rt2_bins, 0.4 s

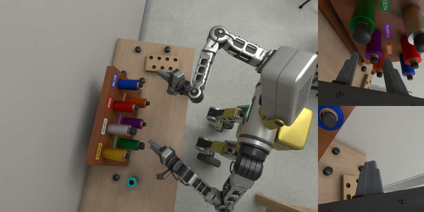R 530 -32 293, 91 -28 -31, 13 -52 85, 0. L 440 285 195, 88 -28 -38, 28 -35 89, 43. Base. Camera 383 323 1228, 9 -21 -97, -92 -39 0

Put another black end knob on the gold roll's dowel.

0 128 128 128 128 128 128 254 137 177 129 163 166 107 155 128 128 128
